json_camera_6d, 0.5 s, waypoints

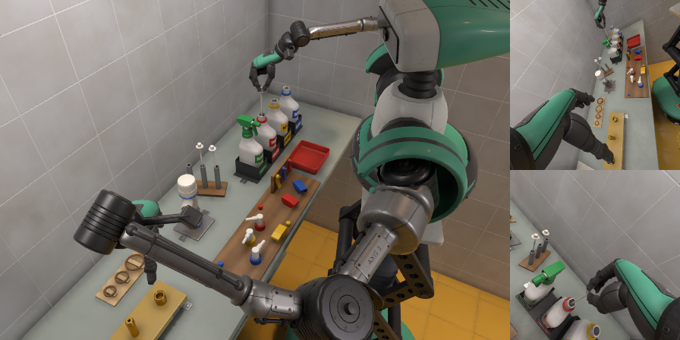R 22 -287 1347, -6 74 67, -98 -17 10, 3, tips 15 36 124, 24 53 126, 7 57 125, -10 42 58, -22 41 53. L -178 138 691, 1 74 67, 11 66 -74, 96, tips 15 12 123, 21 -106 124, 4 -106 125, -13 -107 122, -28 -104 102. Base. Camera 1823, -2 -74 -67
{"right": {"position": [0.022, -0.287, 1.347], "rotation": [-0.186, 0.647, -0.740, -0.981, -0.170, 0.098], "gripper": 0.003, "thumb": [0.015, 0.036, 0.124], "index": [0.024, 0.053, 0.126], "middle": [0.007, 0.057, 0.125], "ring": [-0.010, 0.042, 0.058], "little": [-0.022, 0.041, 0.053]}, "left": {"position": [-0.178, 0.138, 0.691], "rotation": [0.994, -0.082, 0.074, 0.109, 0.663, -0.740], "gripper": 0.096, "thumb": [0.015, 0.012, 0.123], "index": [0.021, -0.106, 0.124], "middle": [0.004, -0.106, 0.125], "ring": [-0.013, -0.107, 0.122], "little": [-0.028, -0.104, 0.102]}, "base": [0.000, 0.000, 0.000]}

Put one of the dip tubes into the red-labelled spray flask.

{"right": {"position": [0.025, -0.220, 1.408], "rotation": [-0.186, 0.647, -0.739, -0.980, -0.171, 0.096], "gripper": 0.000, "thumb": [0.016, 0.043, 0.122], "index": [0.023, 0.049, 0.125], "middle": [0.006, 0.053, 0.123], "ring": [-0.011, 0.042, 0.058], "little": [-0.022, 0.041, 0.053]}, "left": {"position": [-0.178, 0.138, 0.691], "rotation": [0.993, -0.090, 0.082, 0.122, 0.664, -0.738], "gripper": 0.096, "thumb": [0.015, 0.012, 0.123], "index": [0.021, -0.106, 0.124], "middle": [0.004, -0.106, 0.125], "ring": [-0.013, -0.107, 0.122], "little": [-0.028, -0.104, 0.102]}, "base": [0.000, 0.000, 0.000]}
